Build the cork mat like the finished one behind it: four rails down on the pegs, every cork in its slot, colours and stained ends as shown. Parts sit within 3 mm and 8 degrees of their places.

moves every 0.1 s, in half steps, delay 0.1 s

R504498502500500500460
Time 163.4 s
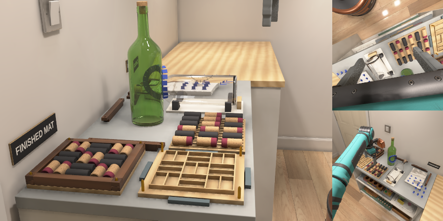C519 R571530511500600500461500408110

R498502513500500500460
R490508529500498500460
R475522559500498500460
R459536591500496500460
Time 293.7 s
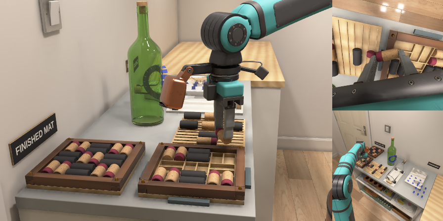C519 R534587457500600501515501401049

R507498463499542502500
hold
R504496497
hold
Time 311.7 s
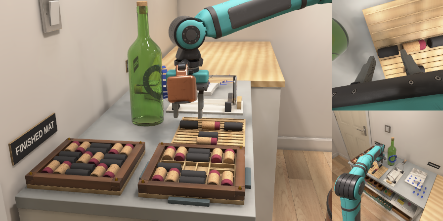C519 R515592504500600500598500481057

R501518503
R503520504
R504516502
hold
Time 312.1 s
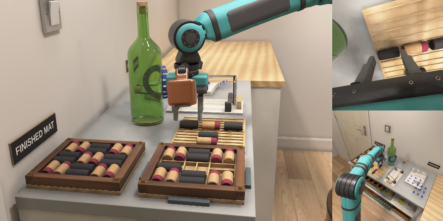C519 R514595504500600500598500482057

hold
hold
R502496501500500500460
R502496501500500500460
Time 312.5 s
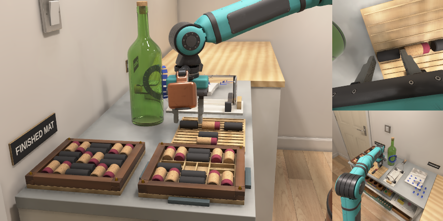C519 R515596504500600500598500482057

R502498501500500500460
R502498501500500500490
R502496501499500502490
R502488501499500502490
R503476499
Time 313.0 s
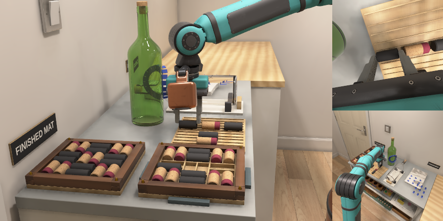C519 R514596504500600500598500482049

R500460491
R498448477
R491450442
R484460405
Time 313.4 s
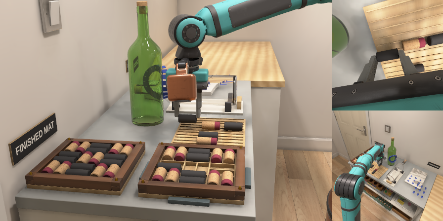C519 R514591502500600500598500482049

R477476366
R471486345
R471492334
R471496332
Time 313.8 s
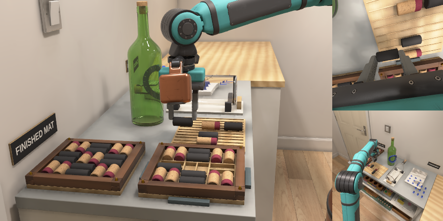C519 R510586483500600500598500482049

R471500336
R473502346
R478504378
R485504412
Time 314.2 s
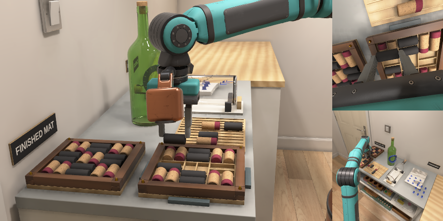C519 R504587452500600500598500482049

R494500454
R498498481500502500500
hold
hold
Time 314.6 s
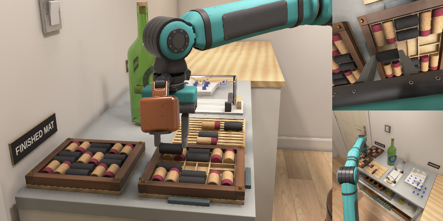C519 R502587443500600500598500482049

hold
R504506502
R504516502
R504530502
R503538504
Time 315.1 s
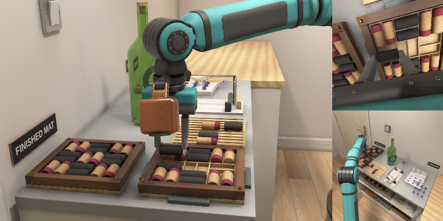C519 R502589443500600500598500481049

R501534503
R502524501
R502510501
hold
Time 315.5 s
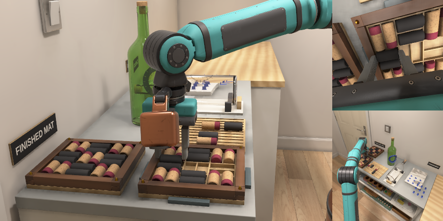C519 R502595443500600500598500481049

hold
hold
R504498502500500500510
R504498502500500500508
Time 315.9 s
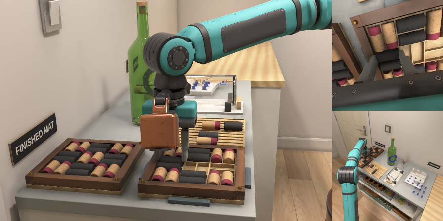C519 R502596443500600500598500481049

hold
hold
R502494501
R504486502
R507476508
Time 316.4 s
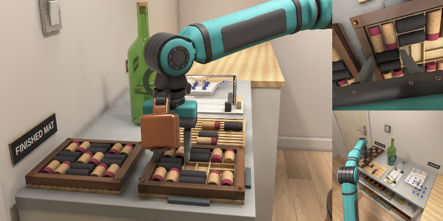C519 R502596443500600500598500481057

R520466528
R537462556
R558468591
R574478617
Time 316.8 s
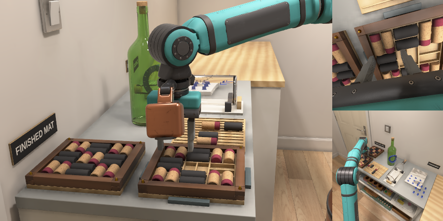C519 R506591449500600500598500481057

R585486631
R587492632500502500500
R578502619
R562512595
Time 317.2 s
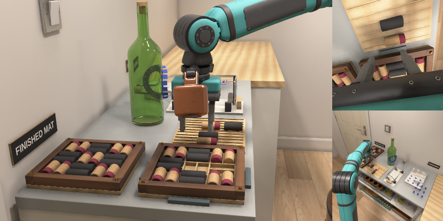C519 R518589468500600500598500481057

R541518562
R522518533
hold
hold
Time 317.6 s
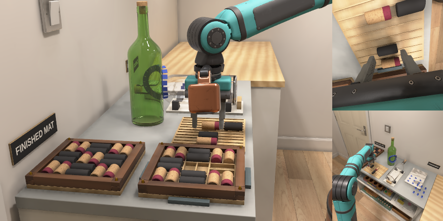C519 R526592481500600500598500480057

hold
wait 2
R503502504
R504508504
R504516504
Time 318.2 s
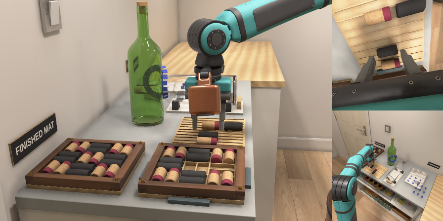C519 R527593481500600500598500480057

R503520504
R502516501
hold
hold
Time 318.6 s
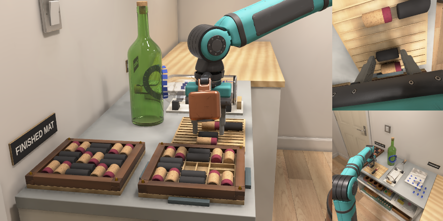C519 R527596481500600500598500480057

hold
R502496501500500500460
R502498501500500500460
R502498501500500500460
R504498502499500502490
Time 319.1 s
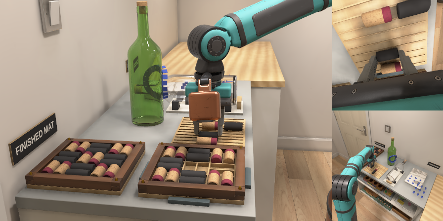C519 R527596481500600500598500480049

R502496501499500502490
R502488501500500500490
R503476499
R503458490
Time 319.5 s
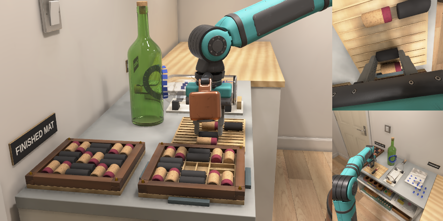C519 R527596481500600500598500480049

R504444473
R505446436
R506458394500498500500
R507476354
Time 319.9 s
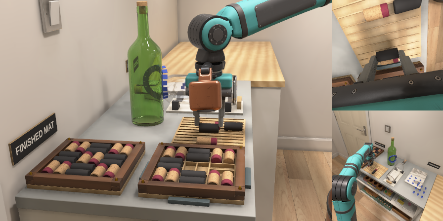C519 R527589477500600500598500480049

R509488333
R512498327
R512502336
R509506368497500501500
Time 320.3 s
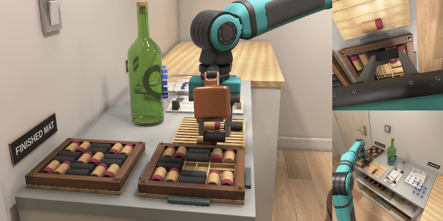C519 R528586451500600501598500481049

R507506405
R505502449
hold
hold
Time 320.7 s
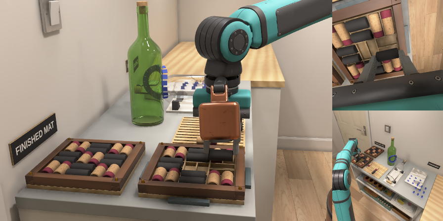C519 R528587432500600500598500481049

hold
R502508501
R502518501
R502532501
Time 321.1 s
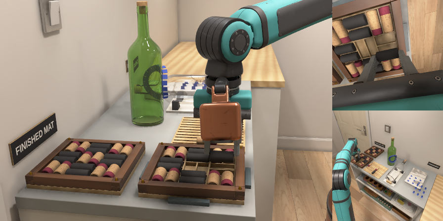C519 R529587431500600500598500481049

R501538503
R502534501
R502524501
R502510501
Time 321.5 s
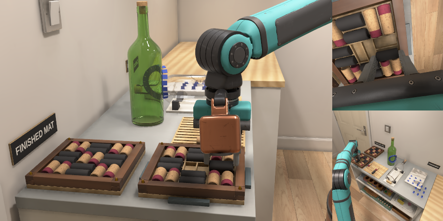C519 R528594431500600500598500481049

R504502502
hold
hold
hold
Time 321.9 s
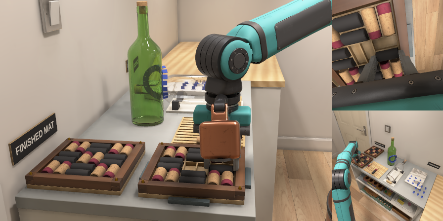C519 R529596431500600500598500481049

R502496501500498500510
R502496501500498500508
hold
R503486504
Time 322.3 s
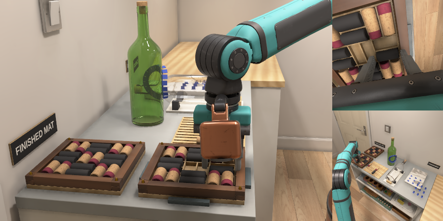C519 R528596431500600500598500482058

R504476511
R511466537
R520462572
R532468616500502500500
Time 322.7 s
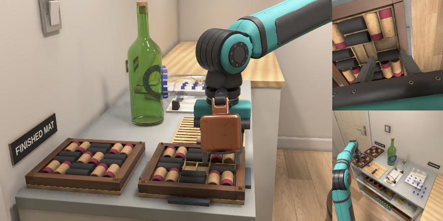C519 R529592434500600500598500482057

R540478649
R546488670
R547492675
R547492677
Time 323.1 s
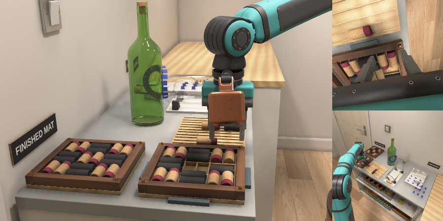C519 R535589455500600500598500481057

R546494674
R543502662
R536510638
R526518596
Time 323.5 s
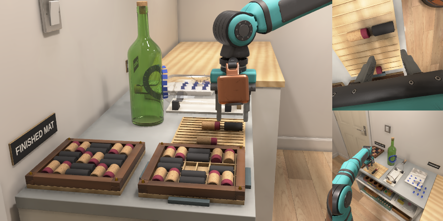C519 R542589485500600499598500481057

R516520557
R508514524
hold
hold
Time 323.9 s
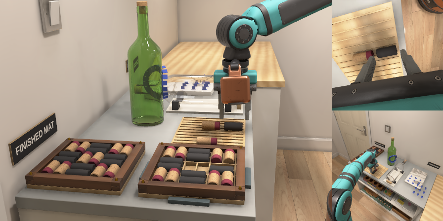C519 R546592498500600500598500481057

hold
R502504501
R504510502
R504518502
R504520500
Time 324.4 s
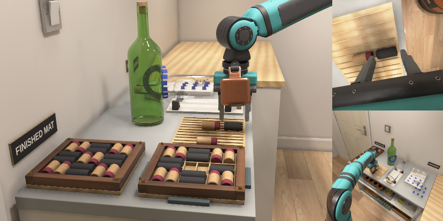C519 R546594498500600500598500481057

R503516499
hold
R502500501
hold
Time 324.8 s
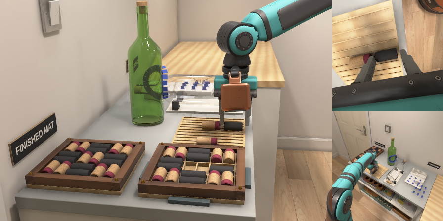C519 R546596498500600500598500481057

hold
R502496501499500502460
R502496501499500502460
R502496501500500500460
R502498501500500500490
R502492501500500500490
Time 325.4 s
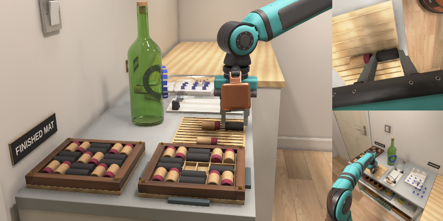C519 R546596498500600500598500481049

R502484501500500500490
R502468496
R499454488
R493448461
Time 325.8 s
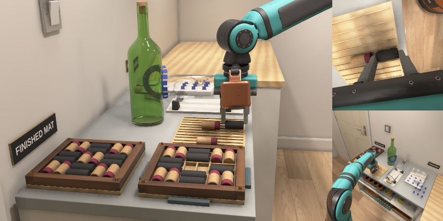C519 R546595498500600500598500481049

R484454425
R472468386
R462482356
R458490341
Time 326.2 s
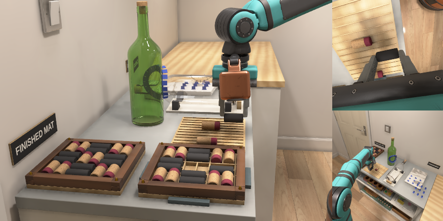C519 R544587490500600500598500481049

R457494334
R458498337
R460502342
R464506364
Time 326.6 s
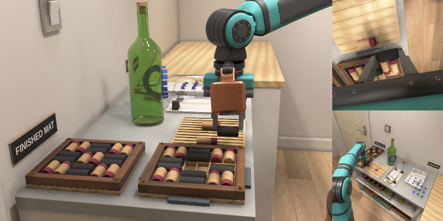C519 R536586463500600501598500481049

R474506395
R485502435
R494498471
hold
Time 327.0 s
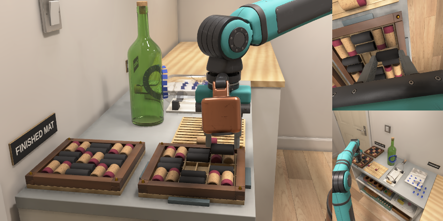C519 R530587439500600500598500481049

hold
hold
hold
R502506501
R502518501
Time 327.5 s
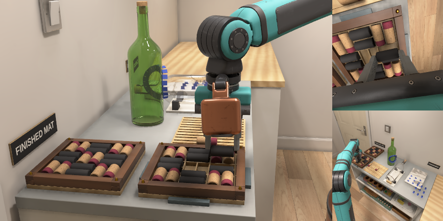C519 R530587438500600500598500481049

R502532501
R502538501
R504534502
R504524502
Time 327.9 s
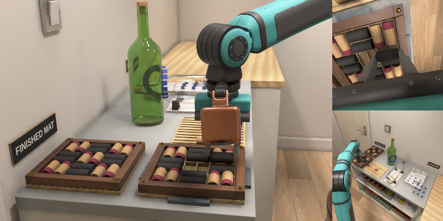C519 R530592438500600500598500481049

hold
R502502501
hold
hold
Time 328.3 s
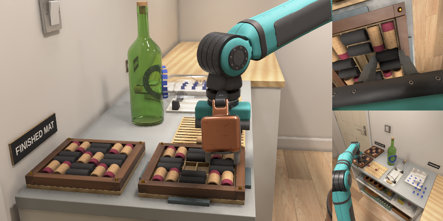C519 R530596438500600500598500481049

R502498501500500500510
R502498501499500502508
hold
hold
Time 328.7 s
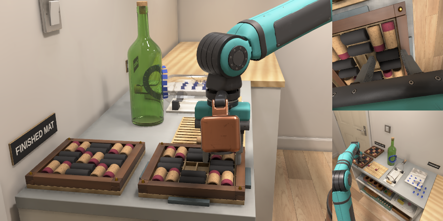C519 R530596438500600500598500481057

R501492503
R503482504
R499470520
R497462547500500500500
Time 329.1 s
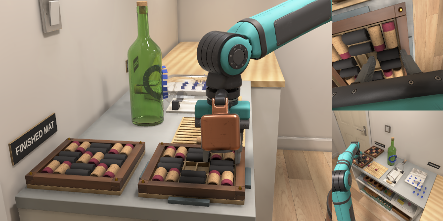C519 R530594438500600500598500481057

R488462588
R483470625
R480484644
R482500641500502500500
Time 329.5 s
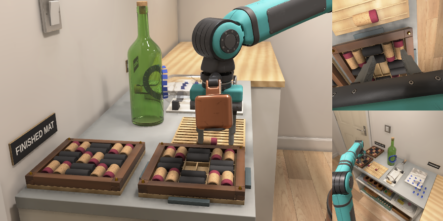C519 R527589453500600499598500481057

R486510609
R491518569
R497516534
hold
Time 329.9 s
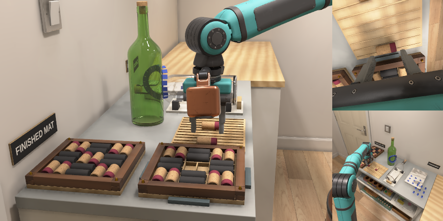C519 R525591471500600499598500481057

hold
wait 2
R503502499
R503508499
R502518501
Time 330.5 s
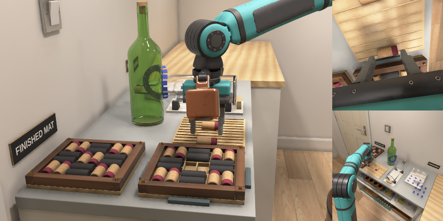C519 R525592472500600500598500480057

R502522501
R502516501
hold
hold
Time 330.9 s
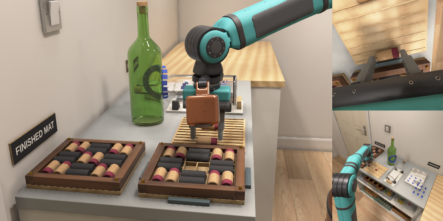C519 R525596472500600500598500480057

hold
R502496501500500500460
R502498501500500500460
R502498501500500500460
R504498502500500500490
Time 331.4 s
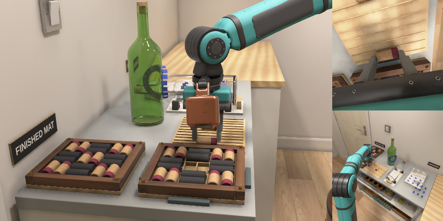C519 R525596472500600500598500481049

R504492502500500500490
R504482502500500500490
R501468498500496500500
R497452492500488500500
R492450476500468500500
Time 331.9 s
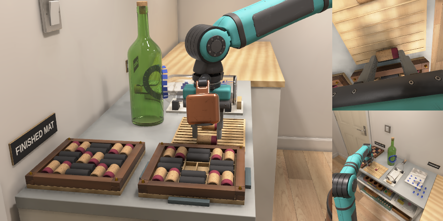C519 R525594472500600500598500481049

R486458455500442500500
R479474434500414500500
R473488420500392500500
R468496411500380500500
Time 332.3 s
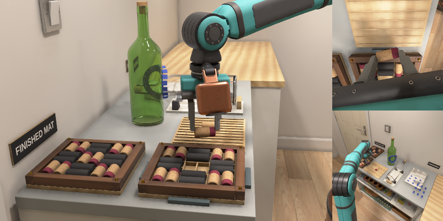C519 R522587465500600500600500510049

R468498406500376500500
R469498409500378500500
R471498410500382500500
R475498425498396499500
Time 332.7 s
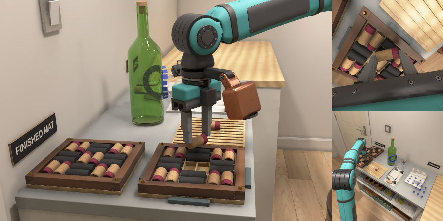C519 R516587450500600500568500573049

R480498441498420499500
R488498465500450500500
R497496483499476502500
hold
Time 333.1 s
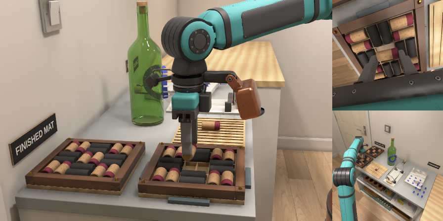C519 R512587439501600500522500597049

hold
hold
hold
R502506501
R502514501
